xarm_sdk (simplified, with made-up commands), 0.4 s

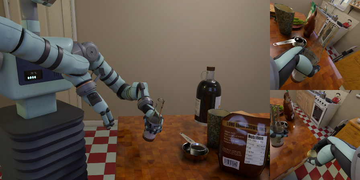R 405 50 164, -9 42 -90, 93 -28 -23, 21, tips 13 21 104, 18 55 105, 3 55 105. L 481 187 111, 33 -85 -42, -78 -50 39, 3, tips 11 -29 100, 19 -46 101, 4 -43 100. Camera 878 -349 429, -64 73 -25, 75 66 0
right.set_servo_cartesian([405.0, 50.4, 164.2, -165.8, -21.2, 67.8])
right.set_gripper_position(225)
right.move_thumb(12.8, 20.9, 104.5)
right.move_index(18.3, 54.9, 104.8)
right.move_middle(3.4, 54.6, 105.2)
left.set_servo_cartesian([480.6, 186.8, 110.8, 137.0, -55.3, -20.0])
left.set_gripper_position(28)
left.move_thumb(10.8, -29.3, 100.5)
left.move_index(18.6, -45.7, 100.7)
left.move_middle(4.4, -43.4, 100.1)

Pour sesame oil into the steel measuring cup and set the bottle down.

right.set_servo_cartesian([407.3, 34.4, 138.9, -163.6, -25.4, 73.0])
right.set_gripper_position(67)
right.move_thumb(14.7, 42.3, 97.6)
right.move_index(17.2, 41.5, 100.1)
right.move_middle(3.6, 47.7, 102.8)
left.set_servo_cartesian([466.3, 156.7, 91.5, 152.6, -67.4, -39.6])
left.set_gripper_position(0)
left.move_thumb(17.7, -61.4, 83.0)
left.move_index(16.7, -27.3, 92.1)
left.move_middle(4.4, -40.6, 98.8)
